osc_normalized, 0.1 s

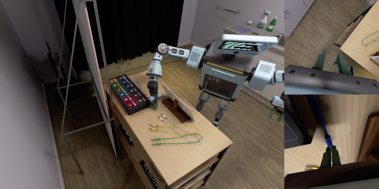R 491 -377 37, 13 31 -94, -92 39 0, 5. L 449 373 355, 26 0 -97, 0 -100 0, 33. Base. Camera 1395 109 1086, -61 -43 -66, -58 82 0

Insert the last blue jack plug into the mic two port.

[-0.067, -0.046, 0.006, 0.000, -0.002, -0.048, 1.00, 0.000, 0.000, 0.000, 0.000, 0.000, 0.000, 0.40, 0.000, 0.000, 0.000]
